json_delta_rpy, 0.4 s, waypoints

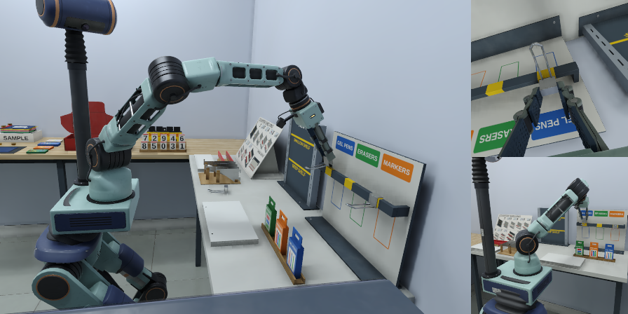R 724 -113 278, 57 0 -82, 0 100 0, 31. Base. Camera 233 -978 505, 20 94 -26, 98 -20 5

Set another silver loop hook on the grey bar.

{"arm": {"position": {"x": 5.2, "y": -0.9, "z": -6.8}, "rotation": {"roll": -0.3, "pitch": 1.1, "yaw": 0.0}, "grip": 0.00}, "base": {"forward": 0.0, "left": 0.1, "turn_left": 0.0}}
